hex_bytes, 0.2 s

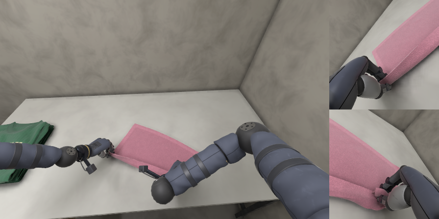R 54 661 245, 6 99 9, 56 -11 82, 1, tips 15 35 125, 23 50 126, 5 52 127, -13 47 122, -28 49 109. L -270 659 345, 8 99 12, -54 15 -83, 0, tips 17 -39 125, 22 -53 126, 7 -49 127, -12 -47 122, -28 -49 109. Base. Head 0 45. Camera 1494, 0 71 71, 100 0 0

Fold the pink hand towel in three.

7EC7B380D8097F880FFFF8008008008008008008008008008008008008008008008108598207D87F97E7FFF800800800800800800800800800800800800800800800800800800800800
